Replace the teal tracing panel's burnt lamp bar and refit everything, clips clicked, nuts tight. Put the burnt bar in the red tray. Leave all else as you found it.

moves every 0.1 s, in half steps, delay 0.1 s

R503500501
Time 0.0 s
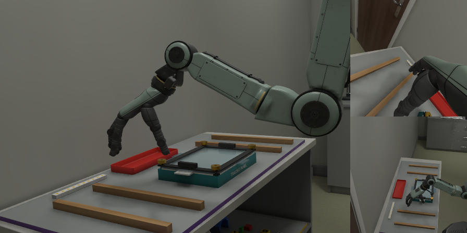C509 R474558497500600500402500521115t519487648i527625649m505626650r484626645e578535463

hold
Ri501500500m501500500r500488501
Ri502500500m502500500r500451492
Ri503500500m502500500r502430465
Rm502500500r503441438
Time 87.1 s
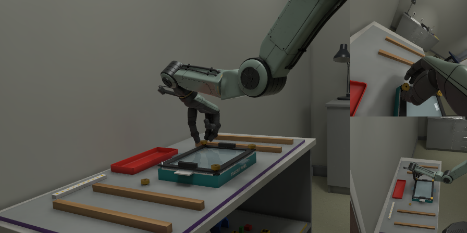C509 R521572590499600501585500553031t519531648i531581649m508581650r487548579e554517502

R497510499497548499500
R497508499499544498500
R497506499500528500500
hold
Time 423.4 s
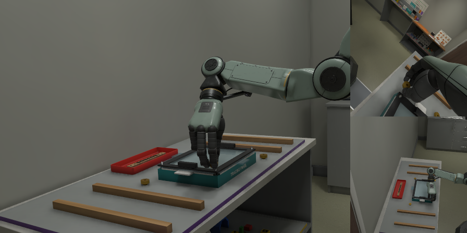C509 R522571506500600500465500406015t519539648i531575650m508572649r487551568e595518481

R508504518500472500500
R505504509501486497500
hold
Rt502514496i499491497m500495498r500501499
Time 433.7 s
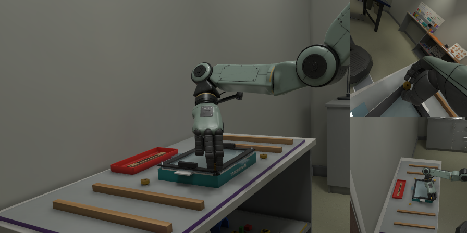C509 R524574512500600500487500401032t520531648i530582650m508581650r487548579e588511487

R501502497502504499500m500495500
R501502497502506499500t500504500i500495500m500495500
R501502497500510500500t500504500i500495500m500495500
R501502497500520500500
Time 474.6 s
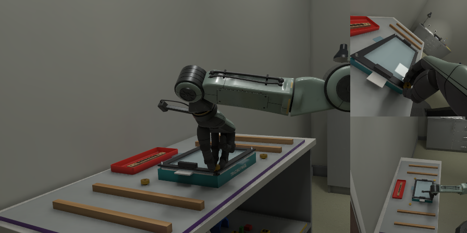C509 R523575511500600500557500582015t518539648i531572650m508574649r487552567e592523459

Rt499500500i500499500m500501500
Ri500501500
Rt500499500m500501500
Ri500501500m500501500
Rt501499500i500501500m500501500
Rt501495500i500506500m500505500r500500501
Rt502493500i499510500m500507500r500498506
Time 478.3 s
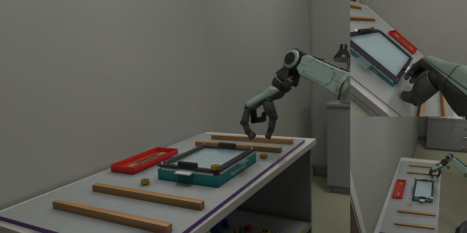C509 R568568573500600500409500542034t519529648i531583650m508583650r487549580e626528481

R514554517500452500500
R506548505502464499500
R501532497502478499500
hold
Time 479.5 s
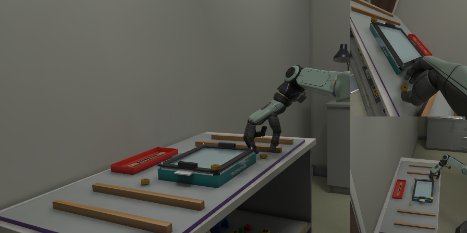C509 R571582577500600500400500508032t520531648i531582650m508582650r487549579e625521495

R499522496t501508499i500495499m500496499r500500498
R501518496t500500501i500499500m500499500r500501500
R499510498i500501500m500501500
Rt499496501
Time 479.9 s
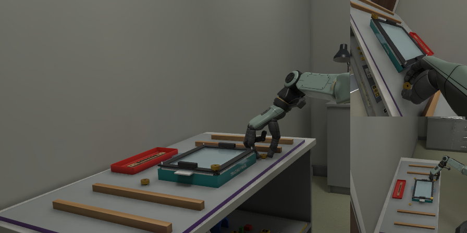C509 R571586577500600500400500508027t520534648i531579650m508580649r487549579e625521495

Rr500500501
Rt499498500
Rt499502500i500499500m500499500
Rt499506500i500496500m500495500
Rt500509500i500492500m500492500
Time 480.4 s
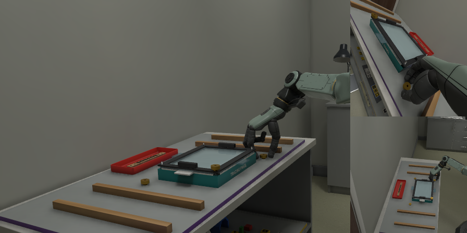C509 R571586577500600500400500508029t520533649i531581650m508581650r487549580e625521495

Rt500506499i500490500m500490500
Rt500506499i500496500m500495500
Rt500504499i499500500m500500499
Rt501512497i499498499m500498498r500500498
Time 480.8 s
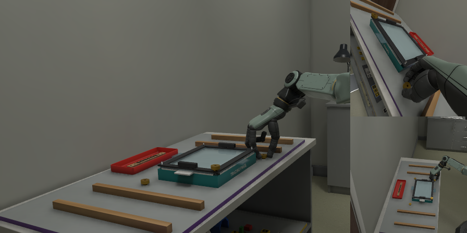C509 R571586577500600500400500508018t520536649i531574650m508573650r487549580e625521495

Rt501518495i499494498m500494497r500500496
R499500496t502519494i499492497m500492497
R499484496500496500500i499491497m499491497r500500496
R499466498500488500500r500500497
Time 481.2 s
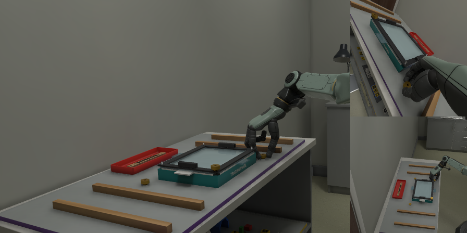C509 R571586577500600500400500508015t520540648i531574650m508574649r487549576e625521495

R500454500500470500500t501516495r500500497
R501454497500454500500r500500497
R500454500500446500500
R497456497500442500500r500501497
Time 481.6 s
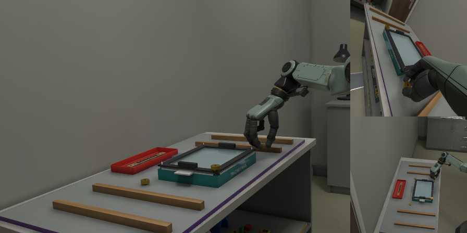C509 R571577577500600500402500482015t520540648i531574650m507574650r487549572e624517501

R488466487498442501500
R478480477497442499500r500501497
R470490472499440498500
R464496467500440500500r500501498
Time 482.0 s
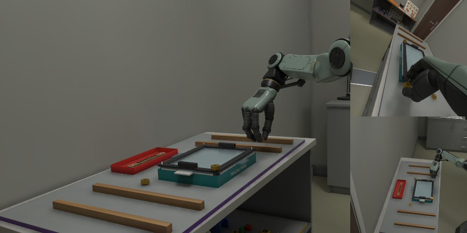C509 R568571574500600500419500441015t520540648i531574650m507574650r487550569e618508512

R464500465500444500500
R468500464499448498500
R476502470499458498500
R483504480500472500500
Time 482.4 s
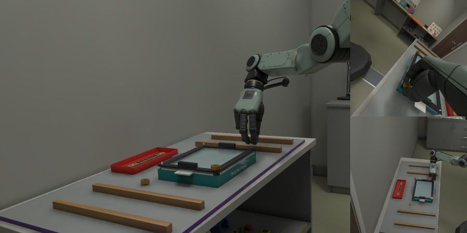C509 R560571568500600500450500413015t520540648i531574650m507574650r487551567e607498517

R494502487498486501500
hold
hold
hold
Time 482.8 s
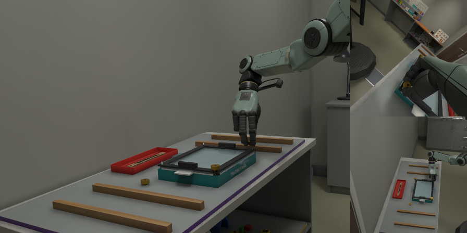C509 R559571566500600499459500409015t520540648i531574650m507574650r487551567e603494519

R500498494
hold
hold
R502498493
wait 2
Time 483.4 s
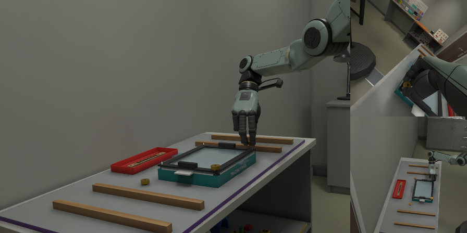C509 R559571566500600499458499409015t520540648i531574650m507574650r487551567e603494519

hold
R503502495t500515495m501491496r499501500
R505504496
R505506496
R505508494
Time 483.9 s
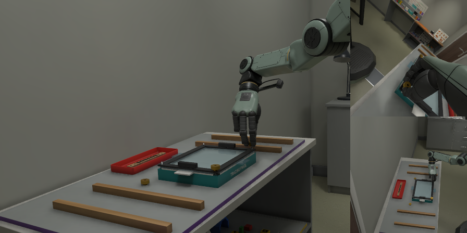C509 R559572566500600499458499409015t520540648i531573650m508574650r486552567e603494520

R502508493
R502506493
R502502493
hold
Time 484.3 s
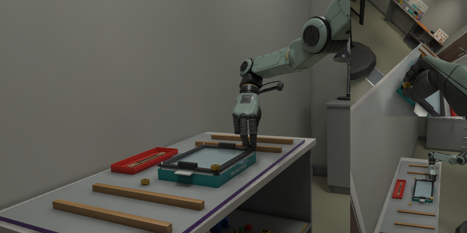C509 R559574566500600499458499409015t519539648i531573649m509574649r486552567e603492521

hold
hold
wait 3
R502500493502506499500
R502500493502514499500
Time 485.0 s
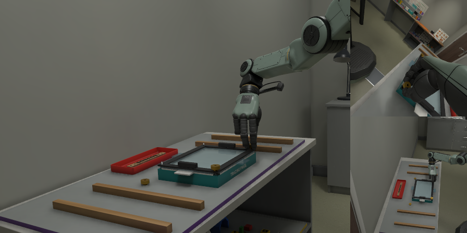C509 R559574566500600499458500409015t519539648i531573649m509574649r486552567e603492521

R500500494500522500500
R500500494500530500500
R500500494500540500500
R500500494501550502500t502517495i498493498
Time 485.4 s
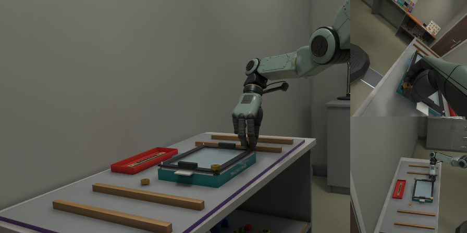C509 R559574566501600500441500419015t519539648i531572649m509574649r486552567e607499516

R500500494503558501500
R498500494502566499500
R498502494500572500500
R498502494501574502500
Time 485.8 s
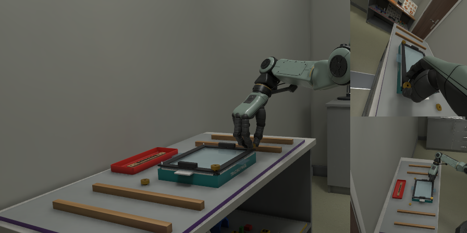C509 R559574566501600500411501455015t519539649i531572649m509573649r486552567e615513505

R498500494501576502500
R498500494500578500500
R498502494502576499500
R498500494502572499500
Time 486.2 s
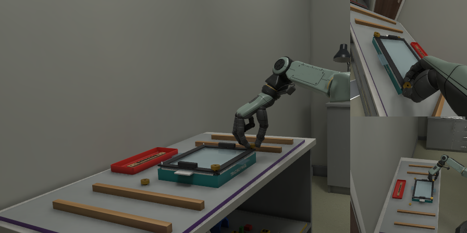C509 R559574566500600499401500512015t518539649i531572649m509574649r486552567e622524489

R498500494502570499500t504518495
R497502497502566499500
R496500495502562499500
R496500495502562499500
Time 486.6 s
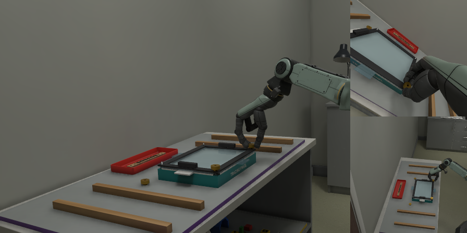C509 R559574566500600499420500560015t519539649i531572649m509574649r486552567e624530475

R497502497502562499500
R497500497502560499500
R497500497502558499500
R497502497501558497500
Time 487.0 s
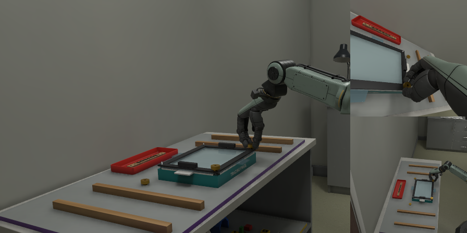C509 R559574565499600500455500589015t519539649i531573650m509574649r486552567e624531469

R497500497499560498500
R497500497499562498500
R495502497501564497500
R495500497501568497500
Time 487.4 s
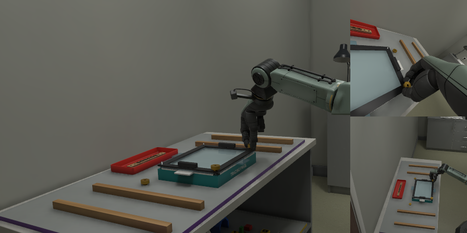C509 R559574565499600500500500600015t519539649i531573650m509574649r486552567e620531469

R497500497499570498500
R497502499499574498500
R497500499499576498500
R497500499499578498500
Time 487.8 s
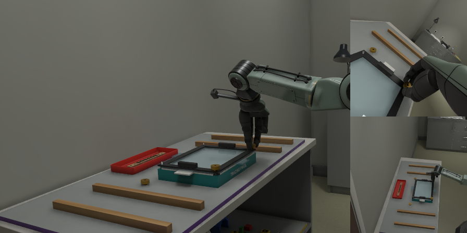C509 R559574566499600501552500585015t520540649i531573650m509574649r486552567e610527474

R497500499499578496500
R497500499497556497500
R499500498497526499500
hold
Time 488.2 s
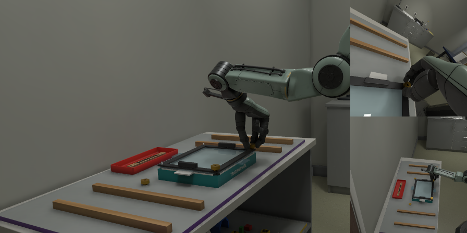C509 R559574566500600500586500552015t520540649i531573650m509574649r486552567e598518484

hold
hold
hold
R497500499
R498502501
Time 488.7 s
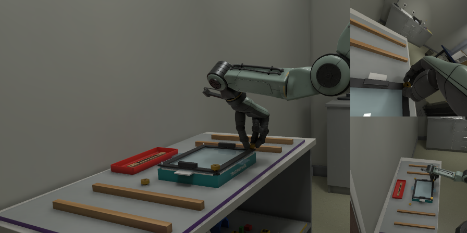C509 R559574566500600500586500551015t520540649i531573650m509574649r486552567e597517485

hold
hold
Rt502512497i499494498m499493497
R498500501500498500500t501503499i500498499m500498499
R497500499500494500500t500499500i500501500m500501500
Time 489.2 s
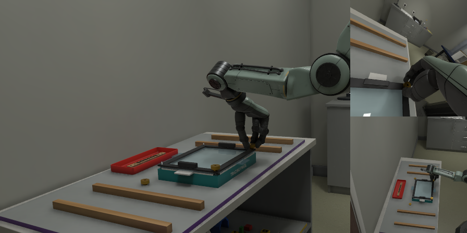C509 R559574566500600500586500551015t520539649i531573650m508574649r486552567e596517486

R499500498500492500500
R499498498502480499500i500501500m500501500
R499496498502466499500t500499500i500501500m500501500
R499492498500448500500t500497500i500503500m501503500
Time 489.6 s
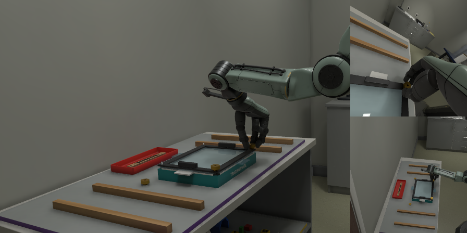C509 R559574566500600500581500558019t520537649i531575650m508576650r486552567e598519484

R499488498500432500500t500492499i500506500m501506499r500498504
R501488496501424502500t500494500m500506500r501497507
R501488496501422502500m499503500r501497508
R501492497501426502500m499499500r500499507
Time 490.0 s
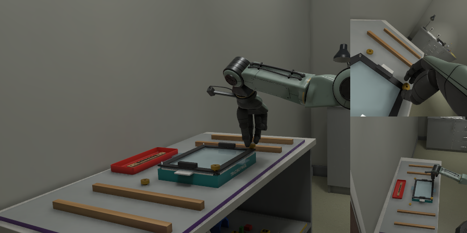C509 R558571566500600500545500589030t520531648i531580650m509582649r486550571e609526475

R501498497500430500500r500500505
R503502497500432500500m500499500
R503502497501434502500r500500502
R501502497501436504500
